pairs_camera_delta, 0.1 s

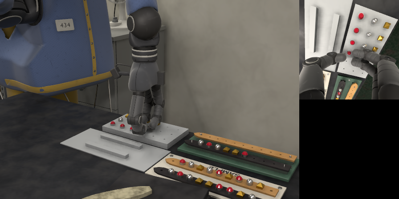R -11 75 923, 0 95 32, 35 -30 89, 13, tips 0 -19 158, 15 17 160, -15 16 160. Base. Camera 396, 0 -95 -32

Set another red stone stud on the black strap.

position x=+0 y=+4 z=+2 grip=+1 thumb thumb_x=+0 thumb_y=-1 thumb_z=+1 index index_x=+0 index_y=+0 index_z=+0 middle middle_x=+0 middle_y=+0 middle_z=+0 | base forward=+0 left=+0 turn_left=+0.0
